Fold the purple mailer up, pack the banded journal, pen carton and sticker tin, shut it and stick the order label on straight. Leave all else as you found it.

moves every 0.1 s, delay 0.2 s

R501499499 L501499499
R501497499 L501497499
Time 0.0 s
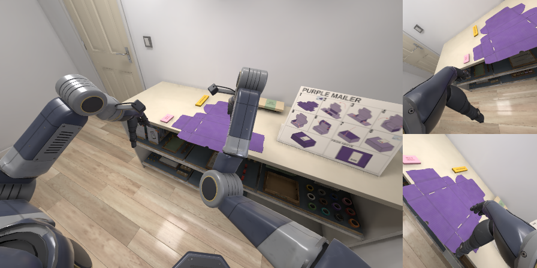C541 R534588370500600500510500599096t515488623i521606624m504606625r487607622l472604602e514590293 L443587346500600500490500401096t515512623i521394624m504394625r487393622l472396602e386578284 E505542

R501492499e500493500 L501492499e500493501
R501486498e500486500 L501485499e500486500
R501480498e501480500 L501479499e500481501
R501475498e501477501 L501475498e501477502
R501473499e501475502 L501473498e501476502
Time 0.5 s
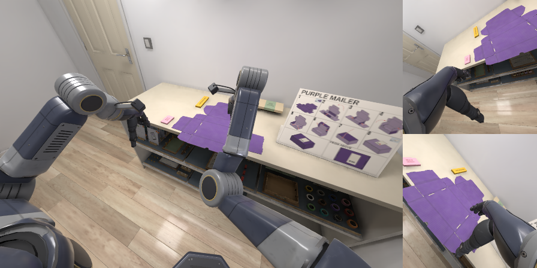C541 R534587370500600500510500599096t515488623i521606624m504606625r487607622l472604602e514591293 L443586346500600500490500401096t515512623i521394624m504394625r487393622l472396602e386578284 E505542

R501475499e500476501 L501475499e501477502
R501478499e500479500 L501478499e500479501
R500482499e500481500 L501481499e500481500
R501482499e501482500 L501481499e500482500
R501479499e501480501 L501479498e501481501
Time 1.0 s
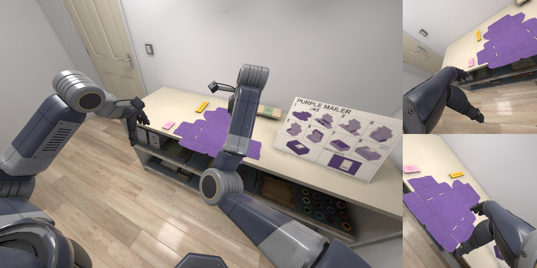C541 R534586370500600500510500599096t515488623i521606624m504606625r487607622l472604602e514590294 L443584346500600500490500401096t515512623i521394624m504394625r487393622l472396602e386578284 E505542

R501479499e501480501 L501479498e500481501
R501481498e500482500 L501482499e500482500
R501483498e500482500 L501483499e500483500
R501482499e500482500 L501481499e501482500
R501483499e501482499 L501482499e500483500
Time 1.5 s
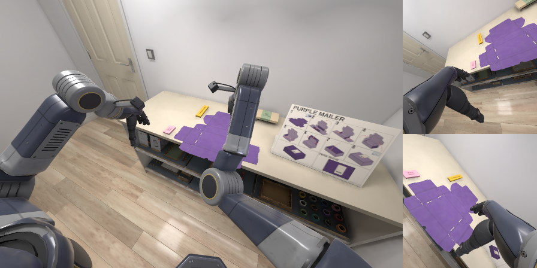C541 R534586370500600500510500599096t515488623i521606624m504606625r487607622l472604602e514590294 L443585346500600500490500401096t515512623i521394624m504394625r487393622l472396602e386577284 E505542

R501487499e501486498 L501487499e500486498
L501494498
hold
hold
hold
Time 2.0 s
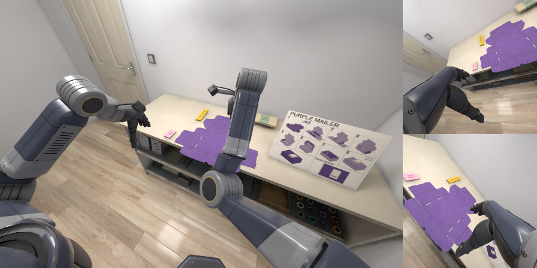C541 R533588370500600500510500599096t515488623i521606624m504606625r487607622l472604602e514591293 L443587346500600500490500401096t515512623i521394624m504394625r487393622l472396602e386578284 E505542

hold
hold
B504503497
B512507493
B521513487
B530518482
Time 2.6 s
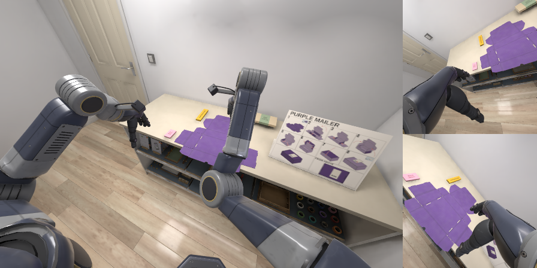C541 R533588370500600500510500599096t515488623i521606624m504606625r487607622l472604602e514591294 L443586346500600500490500401096t515512623i521394624m504394625r487393622l472396602e386578284 E505542

B538522477
B544526473
B549529470
B552530468
B553530467
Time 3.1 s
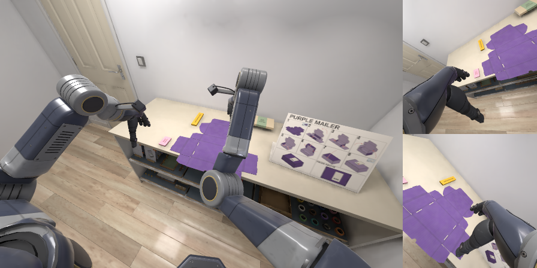C541 R533588370500600500510500599096t515488623i521606624m504606625r487607622l472604602e514591294 L443587347500600500490500401096t515512623i521394624m504394625r487393622l472396602e386578284 E505542

R502499498 B553531467
B552530468
B548528471
B543525474
B537522477
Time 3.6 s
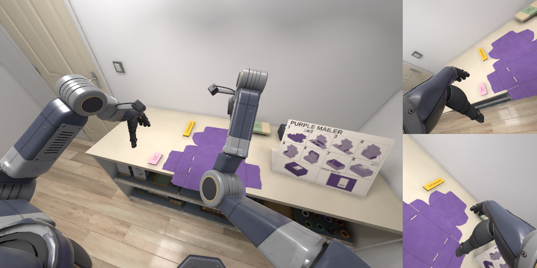C541 R534588370500600500510500599096t515488623i521606624m504606625r487607622l472604602e515591293 L444587346500600500490500401096t515512623i521394624m504394625r487393622l472396602e386578283 E505542

B530518481
B521513487
B512507493
hold
hold
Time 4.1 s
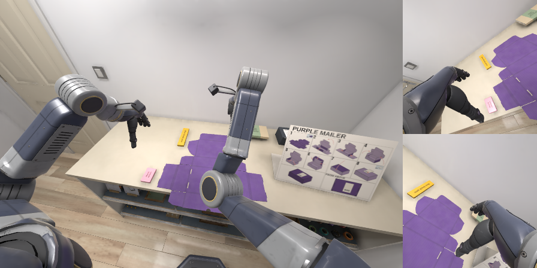C542 R534588369500600500510500599096t515488623i521606624m504606625r487607622l472604602e515590292 L444587345500600499490499401096t515512623i521394624m504394625r487393622l472396602e386578282 E505542

hold
hold
hold
hold
hold
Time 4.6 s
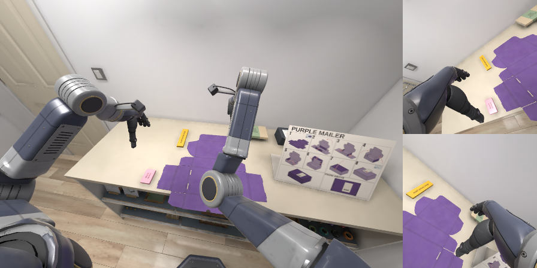C541 R533587370500600500510500599096t515488623i521606624m504606625r487607622l472604602e514591294 L443586346500600500490500401096t515512623i521394624m504394625r487393622l472396602e386578284 E505542

hold
hold
E495512
E485533
E478550
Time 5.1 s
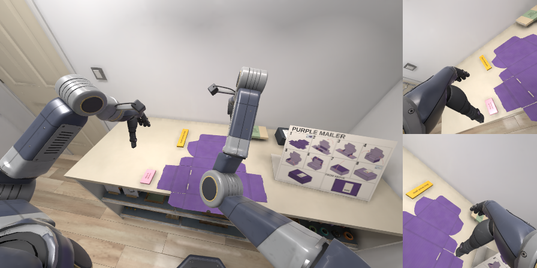C541 R534588370500600500510500599096t515488623i521606624m504606625r487607622l472604602e514591293 L443587346500600500490500401096t515512623i521394624m504394625r487393622l472396602e386578284 E505542

E479548
hold
hold
hold
hold
